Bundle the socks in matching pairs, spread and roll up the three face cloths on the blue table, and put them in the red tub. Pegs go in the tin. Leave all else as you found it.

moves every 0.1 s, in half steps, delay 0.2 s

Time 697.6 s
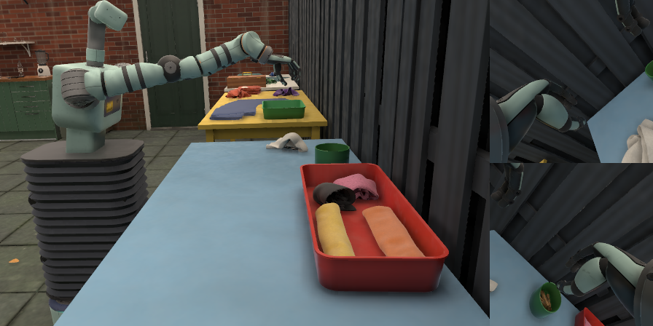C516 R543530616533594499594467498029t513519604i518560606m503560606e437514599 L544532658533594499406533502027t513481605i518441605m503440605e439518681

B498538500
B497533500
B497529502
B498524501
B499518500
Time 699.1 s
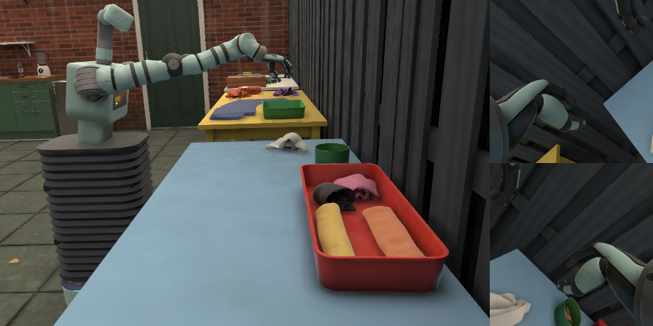C516 R540530646533594499594467499029t513519604i518560606m503560606e436514624 L541533688533594500406533502027t513481605i518441605m503440605e437515706

hold
L511500497500500500500
L510500496 B502499498
B511493490
L513502493 B523485479
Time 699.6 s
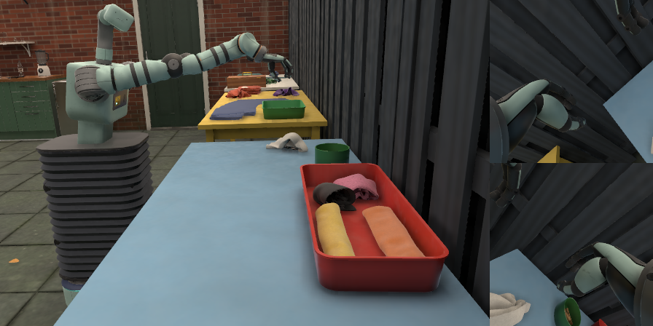C516 R540529646533594499594467499029t513519604i518560606m503560606e436514624 L541532688533594499406533502027t513481605i518441605m503440605e437515706

B532479470
L523506486 B534477467
B529481473
L483482517 B517489485
L466476528499500499500
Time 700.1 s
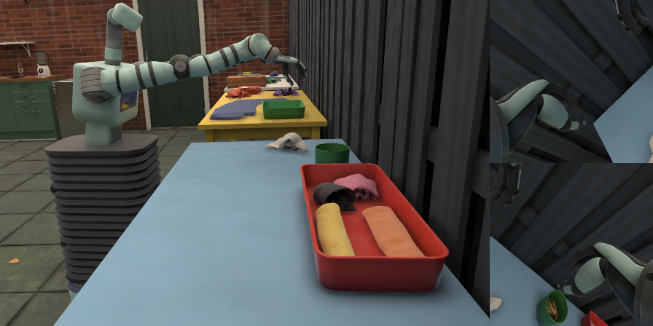C516 R555533614532595497594468489029t513519604i518560606m503560606e446514604 L560535655532595497406532512027t513481605i518441605m503440605e456515686

hold
L477494511499500499500
hold
hold
hold
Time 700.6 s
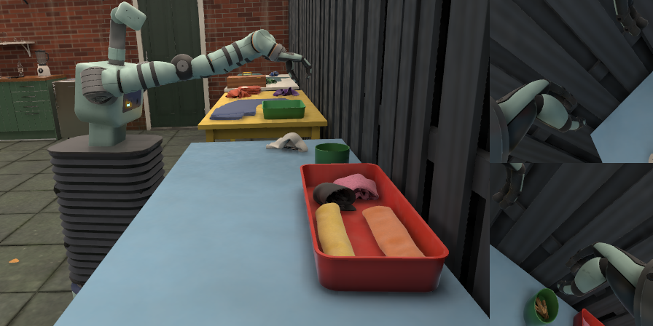C516 R553528613534594495593466488029t513519604i518560606m503560606e447514603 L559531654533594496406533512027t513481605i518441605m503440605e458518685

hold
hold
hold
hold
R493500493
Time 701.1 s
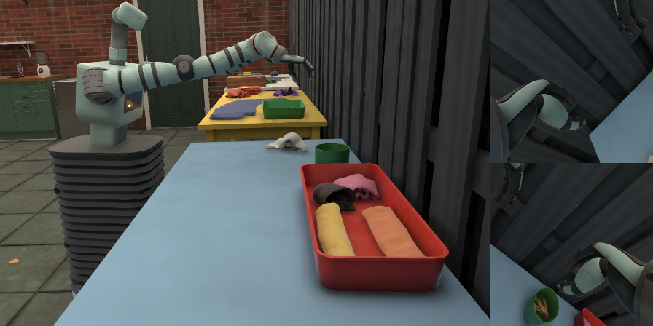C516 R555530612533594496594467488029t513519604i518560606m503560606e447514603 L561533653532595496406532513027t513481605i518441605m503440605e458519684

R497494480503500497500
R497486460504498493500
R497480441506496489500e508540449
R496478425506492486500e505540432
R487482422503484486500e500548421
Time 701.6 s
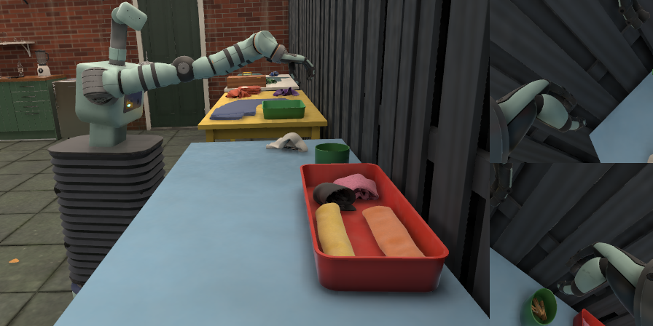C516 R555529608535594497593465488029t513519604i518560606m503560606e448517600 L561533653532595496406532513027t513481605i518441605m503440605e458519685

R473492436499476484500e493562408
R457512461491466486500e481570400
R435540492486454494500e469570398
R412572520482444504500e456568400
R391602544482438513500e447560405
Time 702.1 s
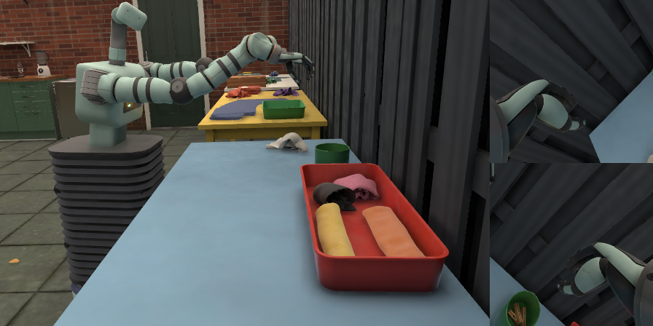C516 R551527591547588504588453505029t513519604i518560606m503560606e446533577 L561533653532595496406532513027t513481605i518441605m503440605e458519685

R371624558482436521500e442552414
R360632558486438528500e442542428
R359624551492444531500e448532442
R370602540494454531500e456522456
R400572527497466525500e470514473
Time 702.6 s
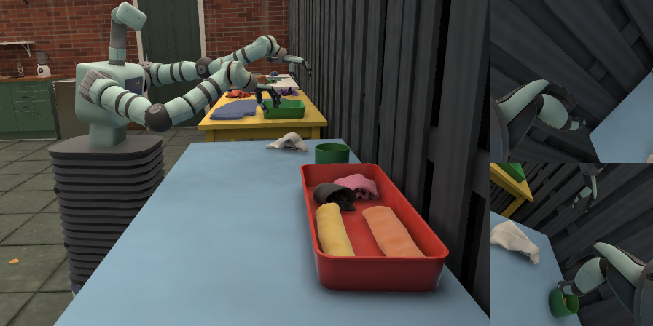C516 R520556602532594511575468559029t513519604i518560606m503560606e431550551 L560533653532595496406532513027t513481605i518441605m503440605e458519685

R439538516500480517500e484506487
R476512507
R494500503
hold
hold
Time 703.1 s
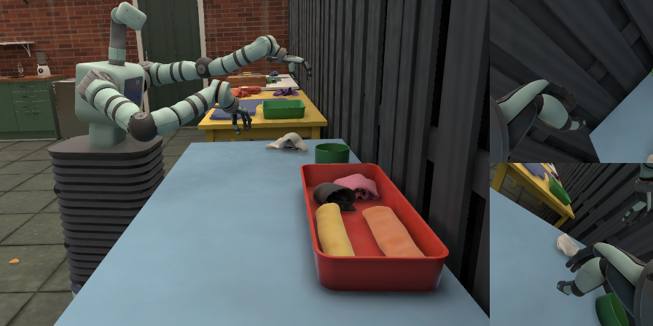C516 R497574608512598513561482577029t513519604i518560606m503560606e422554543 L560533653532595496406532513027t513481605i518441605m503440605e458518685

hold
hold
R500496503
hold
R500496503
hold
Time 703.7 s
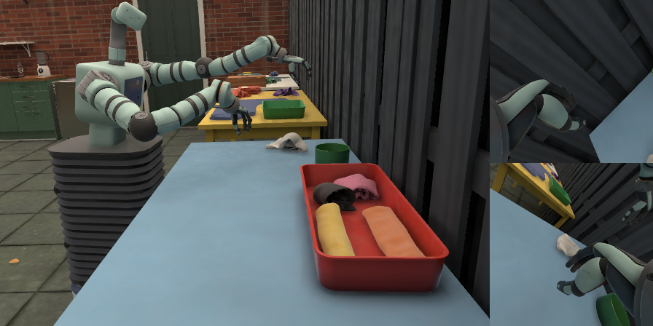C516 R497574609511598514561482577029t513519604i518560606m503560606e422554543 L560533653532595496406532513027t513481605i518441605m503440605e458518685

hold
hold
L493496510497498500500
L496492524494490500500
L500488540490482499500e509508520
L500488551487476499500e511514534
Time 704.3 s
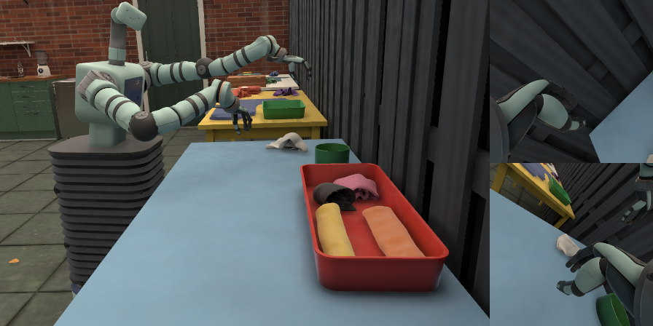C516 R498574609511598514561482577029t513519604i518560606m503560606e423554543 L560532654532595495406532511027t513481605i518441605m503440605e458519685

L494496554486472500500e513524544
L487512547486472503500e510530547
L477538534487474504500e510540555
L466568523490474510500e506542559
L453602516497476517500e502540558
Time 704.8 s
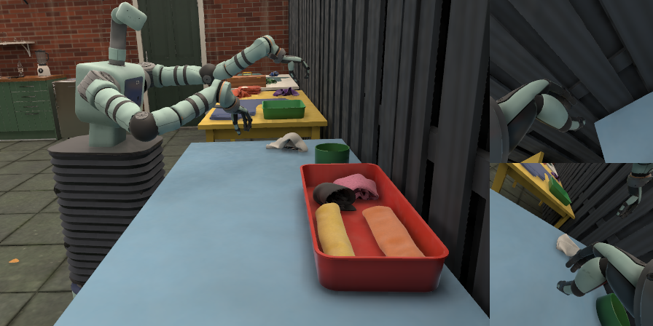C516 R498574609511598514561482577029t513519604i518560606m503560606e423554543 L560533665533594492406532484027t513480605i518441605m503440605e461526694

L443626517503478523500e497540554
L435638523506480525500e496536552
L434634527506482525500e494530545
L441612528507486521500e493524533
L453576524506490517500e494514520
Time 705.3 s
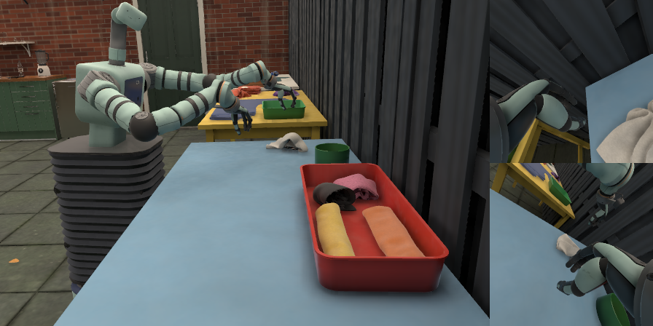C516 R498574609511598514561482577029t513519604i518560606m503560606e423554543 L546566671518598499408517464027t513480605i518441605m503440605e461539712

L472538514503494511500e499506504
hold
L497498500
hold
hold
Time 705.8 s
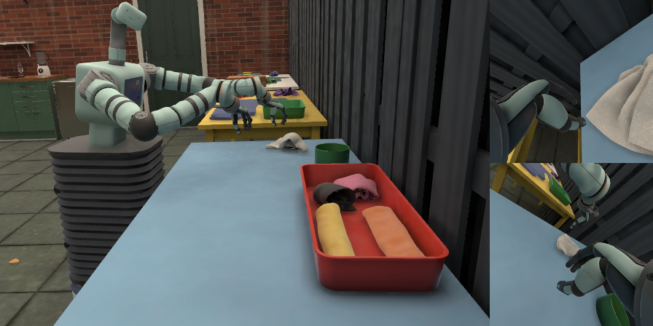C516 R498574609511598514561482577029t513519604i518560606m503560606e423554543 L537581675508600503410509458027t513480605i518441605m503440605e460543718

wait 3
L499496501
hold
hold
L500500503t500501499i500499500
L503504503500496503500t500504499i500496500m500497500
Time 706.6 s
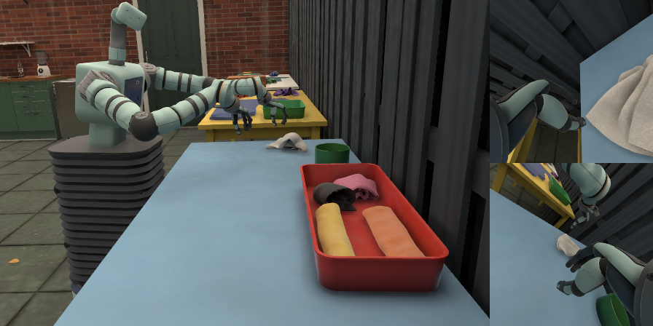C516 R498574609511598514561482577029t513519604i518560606m503560606e423554543 L538581675508600503410508458027t513480605i518441605m503440605e460542718

L506512503499494504500
L508516503497492503500t500503500m500497500
L510522504496490504500
L511526506497488506500
L507530504497488506500
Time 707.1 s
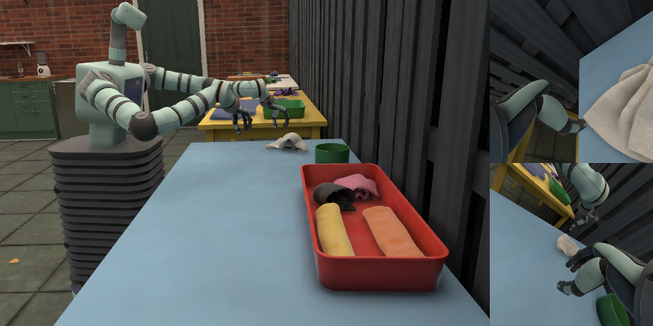C516 R498574609511598514561482577029t513519604i518560606m503560606e423554543 L540585675505600502412505453035t513484604i518437605m503437605e460543715

L504530501496488507500
L503532503496490507500
L500532503496494507500
L497526503496496504500
L497520503497498503500
